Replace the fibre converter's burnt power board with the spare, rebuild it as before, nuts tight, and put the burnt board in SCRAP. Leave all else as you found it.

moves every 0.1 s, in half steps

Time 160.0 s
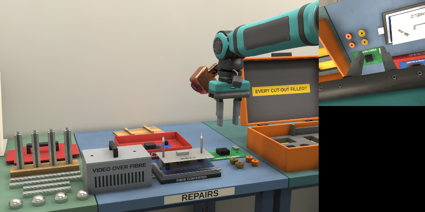C512 R555579540499600500404499471040

R615530546
R602552540
R574584530
R543604517
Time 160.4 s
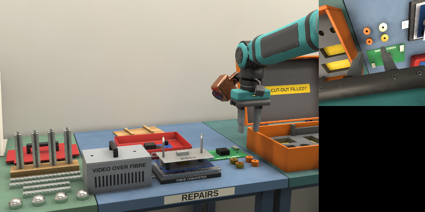C512 R571588546499600499404499471040

R519606505
R506590499
R501556498
hold
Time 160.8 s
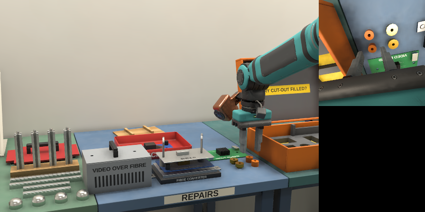C512 R572603547500600500404500471040

hold
hold
hold
R500514497
R500530497
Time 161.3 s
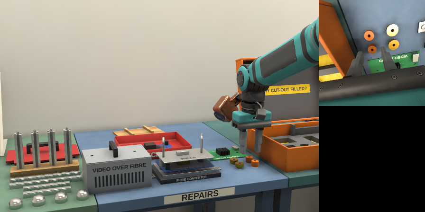C512 R572604547500600500404500471040

R500538497
R498534499
R500520497
hold
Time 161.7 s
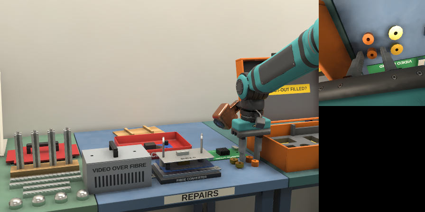C512 R572609547500600500404500471040

R501500498
hold
R500498500500500500460
hold
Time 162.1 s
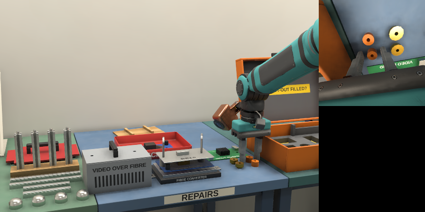C512 R572610547500600500404500471036

hold
hold
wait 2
R495470496
R486442491
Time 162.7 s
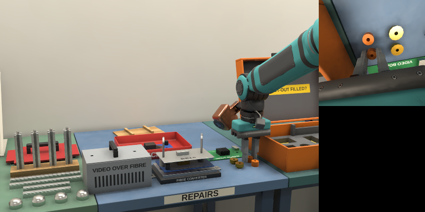C512 R572610547500600500404500471021

R464416481
R440410469
R417410459
R403418454
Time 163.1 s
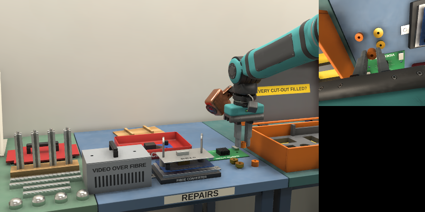C512 R563595543501600500404501471021

R397424451
R396428450
R394430449
R397438449
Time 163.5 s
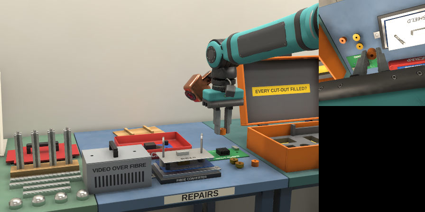C512 R545583535501600500404501471021

R412468456
R433496465
R460512480
hold
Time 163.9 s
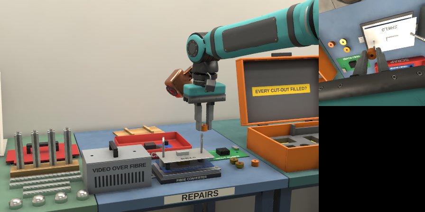C512 R533580528501600500404501471021

hold
hold
hold
R501500498
R501504498
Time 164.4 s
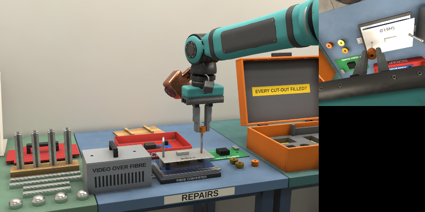C512 R532580528500600500404500471021

R501510498
R501516498
hold
R501506498
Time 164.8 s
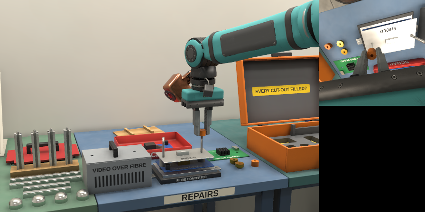C512 R532583528500600500404500471021

hold
hold
hold
R501518498
R501538498
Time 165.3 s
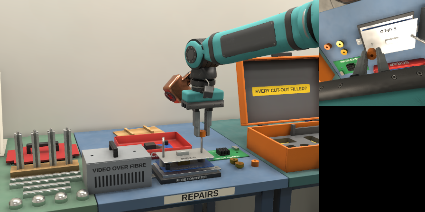C512 R532584528500600500404500471021

R501556498
R501558498
R501550498
R501538498
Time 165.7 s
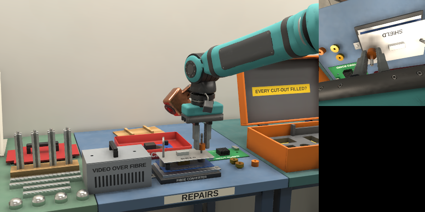C512 R532594528500600500404500471021

R501522498
R501508498502500501519
hold
hold
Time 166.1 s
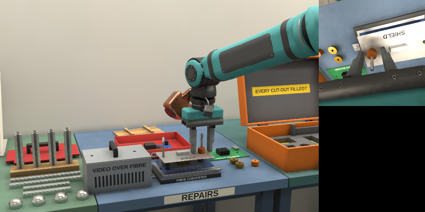C512 R532596528500600500404500471040

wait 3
R501474498
R501450498
R501420498
R506408499
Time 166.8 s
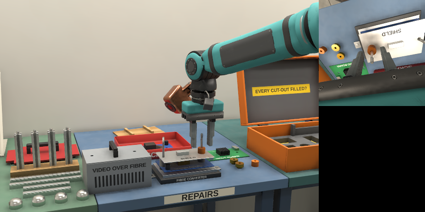C512 R532590528500600500404500471040

R533420507
R565448515
R596496522
R612534525
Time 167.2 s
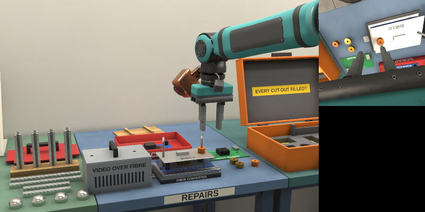C512 R541580530499600500404500471040

R616560526
R619570526
R619574526
R616574526
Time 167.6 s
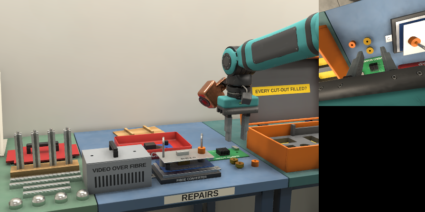C512 R558589534499600500404499471040

R594574521
R567568514
R536548507
hold
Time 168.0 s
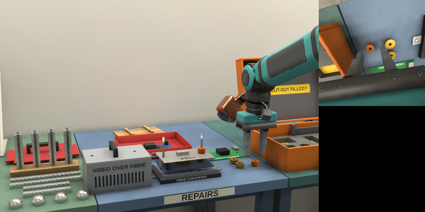C512 R574602538499600500404499471040

hold
hold
hold
R500516497
R500530497
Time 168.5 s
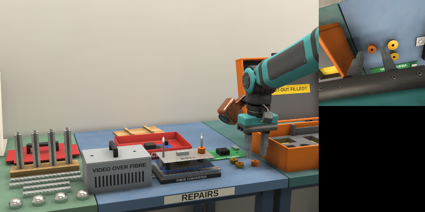C512 R574604538500600500404500471040

R500538497
R501532498
R501520498
hold
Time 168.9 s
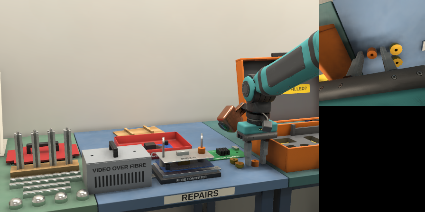C512 R574610538500600500404500471040

hold
hold
R498498499500500500460
hold
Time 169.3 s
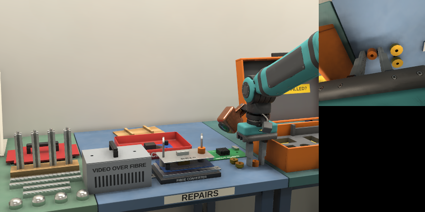C512 R574610538500600500404500471021

hold
R501498498
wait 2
R501468498
R500436497
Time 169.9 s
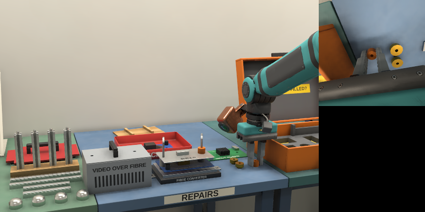C512 R574609538500600500404500471021

R495400496
R487382494
R458384488
R427400478
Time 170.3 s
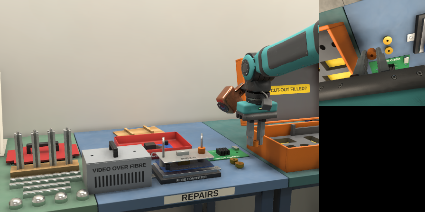C512 R573594538500600500404500471021

R396428471
R379448467
R372462464
R369470464
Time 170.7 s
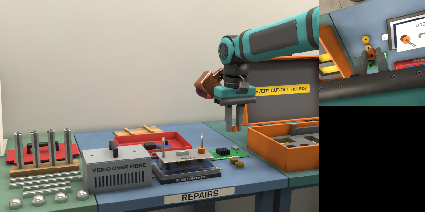C512 R553581533501600501404501471021

R369472464
R369474464
R367474463
R367476463
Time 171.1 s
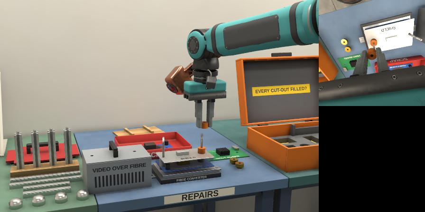C512 R531576527500600501404501471021

R367482463
R372494464
R396518471
R427540478
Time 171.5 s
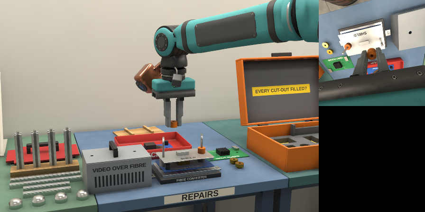C512 R509575521501600500404501471021

R462538489
hold
R497506497
hold
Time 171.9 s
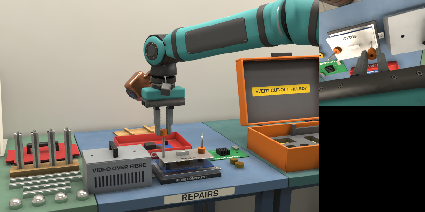C512 R504580520500600500404500471021

hold
R503500500
R503504500
R503510500
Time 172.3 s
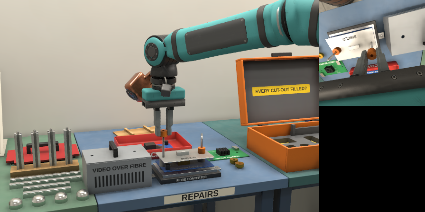C512 R504581520500600500404500471021

R501514498
R501512498
hold
hold
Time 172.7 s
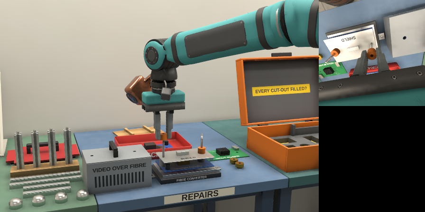C512 R504583520500600500404500471021

hold
R501518498
R501538498
R501556498
R503560500
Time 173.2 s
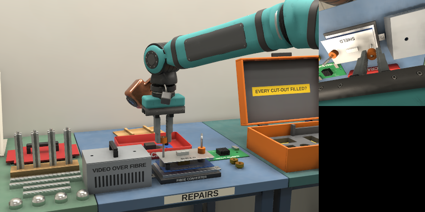C512 R504586520500600501404500471021

R503570500
R501562498
R501524498
R503506497500500500519
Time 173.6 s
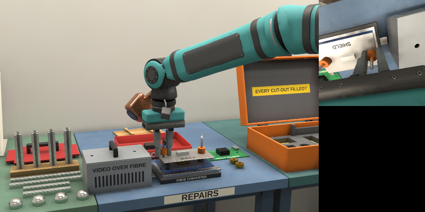C512 R504596520500600500404500471021

hold
R501498498
hold
hold
hold
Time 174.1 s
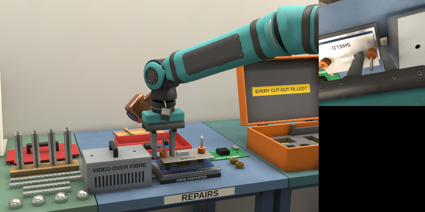C512 R504596520500600500404500471040

R501474498
R501448498
R503418500
R507406504
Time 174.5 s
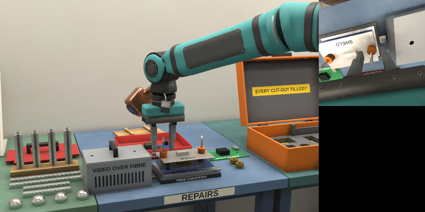C512 R504589520500600500404500471040

R529414521
R552436543500500500512
R577474564
R589510574
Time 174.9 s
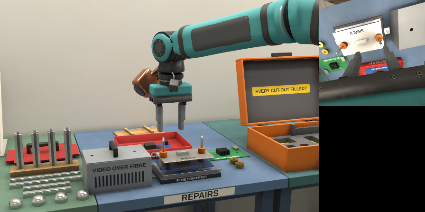C512 R511578526500600500404500471052

R595534579
R595544579
R597546580
R597548580
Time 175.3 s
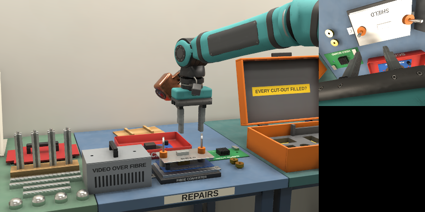C512 R527585539500600499404499471052

R596548582
R594548581
R595548579
R591550575
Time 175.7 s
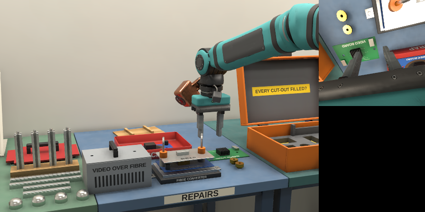C512 R543593554500600499404499471052

R574554561
R552554543
R528538523
R512518507
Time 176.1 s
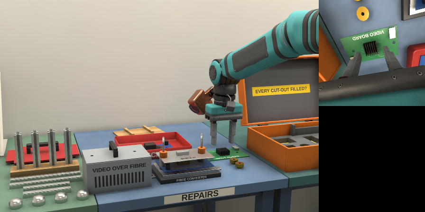C512 R553602562500600499404500471052

hold
hold
hold
R500516500
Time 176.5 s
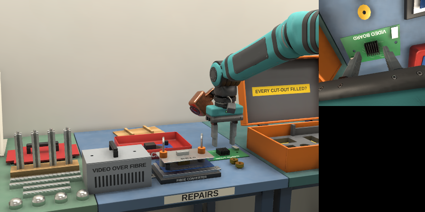C512 R554602563500600500404500471052

R500530500
R500538500
R500532497
R500520497
